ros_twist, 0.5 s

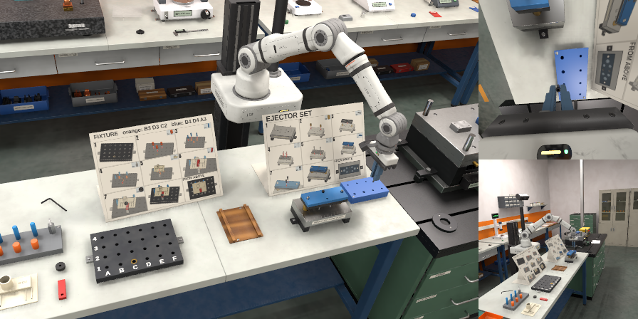R 659 265 121, 0 1 -100, -100 -2 0, 9. Base. Camera 1645 -670 1150, -72 29 -63, 32 95 8

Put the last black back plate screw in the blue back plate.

twist: {linear: {x: 0.048, y: -0.208, z: 0.050}, angular: {x: 0.00, y: 0.00, z: 0.00}}
gripper: {position: 0.000}
cmd_vel: {linear: {x: 0.000, y: 0.000}, angular: {z: 0.000}}
